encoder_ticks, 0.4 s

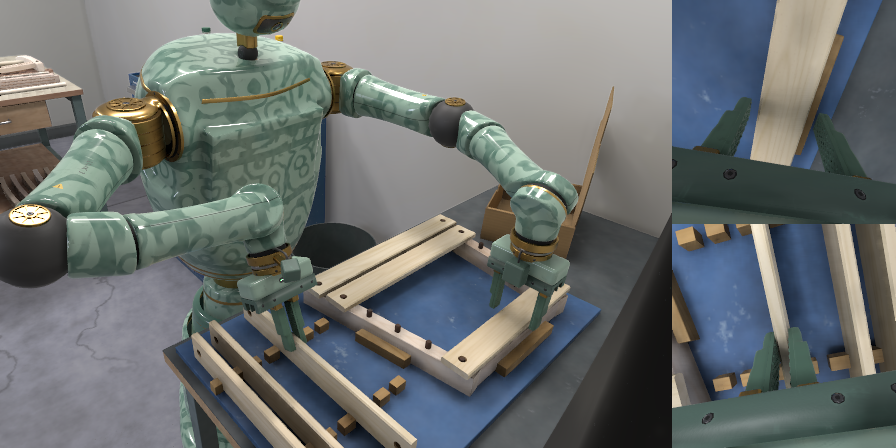R joints 97 51 -102 137 -158 100 64, 433 -192 69, 40 -3 -92, -8 -100 0, 11. L joints 100 8 -97 44 -117 101 -90, 654 112 80, 0 0 -100, 100 -8 0, 64. Torso joints 254. Base. Camera 867 -571 605, -59 64 -49, 72 69 2
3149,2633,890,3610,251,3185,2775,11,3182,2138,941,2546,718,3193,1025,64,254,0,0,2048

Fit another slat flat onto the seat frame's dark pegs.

3205,2648,974,3616,381,3187,2711,0,3217,2258,973,2801,698,3144,1113,64,254,0,0,2048
